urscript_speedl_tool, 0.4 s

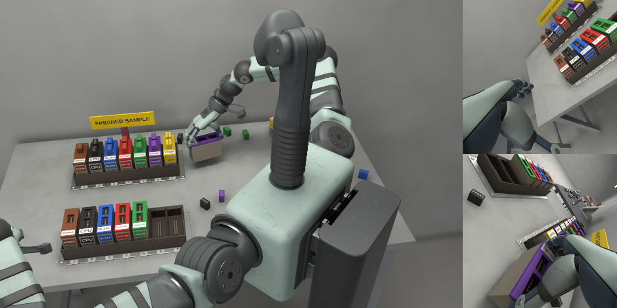R -86 923 1164, 1 100 0, -92 1 -39, 81, tips 12 -15 101, 18 94 101, 3 93 104, -10 93 100. L -443 801 602, 0 100 1, 38 1 -92, 81, tips 13 27 93, 18 -105 93, 4 -106 95, -11 -106 91. Base. Camera 1873, 0 64 77, 100 0 0

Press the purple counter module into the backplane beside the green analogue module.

speedl(in_tool([0.001, -0.002, 0.000, 0.00, 0.00, 0.00]), a=5) # right
rq_move(0) # right
set_thumb([0.000, -0.003, 0.000]) # right
set_index([0.000, 0.000, 0.000]) # right
set_middle([0.003, -0.004, 0.001]) # right
set_ring([-0.002, -0.003, 0.000]) # right
speedl(in_tool([0.002, 0.001, -0.001, 0.00, 0.00, 0.00]), a=5) # left
rq_move(0) # left
set_thumb([0.000, 0.000, 0.000]) # left
set_index([0.000, 0.000, 0.000]) # left
set_middle([0.000, 0.000, 0.000]) # left
set_ring([0.000, 0.000, 0.000]) # left
set_base([0.013, 0.010, 0.068])
